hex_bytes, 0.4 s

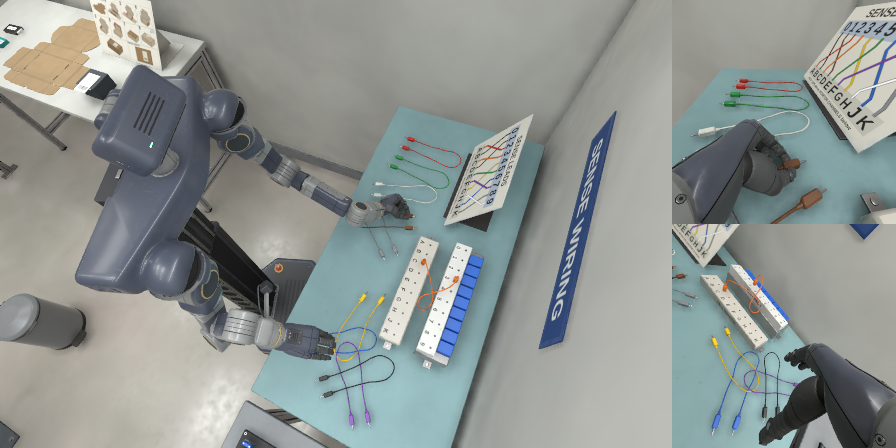R -186 988 149, 0 100 0, 99 0 -11, 96, tips 15 -12 123, 21 106 124, 4 106 125, -13 107 122, -28 104 102. L 116 1208 616, 62 76 -18, -29 0 -96, 1, tips 17 -34 124, 16 -56 125, 6 -44 68, -10 -40 60, -21 -40 54. Base. Camera 1222, -11 89 44, 99 12 0

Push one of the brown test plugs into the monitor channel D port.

8008008008008008000008008008008008008008008008008008008008008008009EA83253F78880599CFF17F888B84C7E47748568027FD7C88027EB7D87F97EF7E2800800800
